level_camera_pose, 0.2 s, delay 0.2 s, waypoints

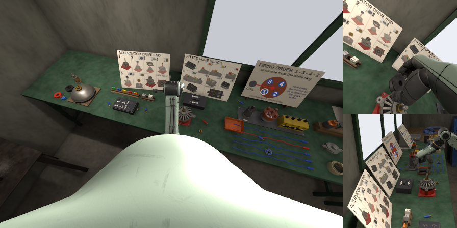R 22 705 536, 1 100 2, 27 -2 96, 43, tips 20 25 148, 31 87 150, 8 88 151, -13 50 68. Camera 918, 0 87 50, 100 0 0
R505676384501600502527498596043t500500500i500500500m500500500r500500500

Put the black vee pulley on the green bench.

R490681394501600502527498596030t501517496i499491498m499488496r500502499
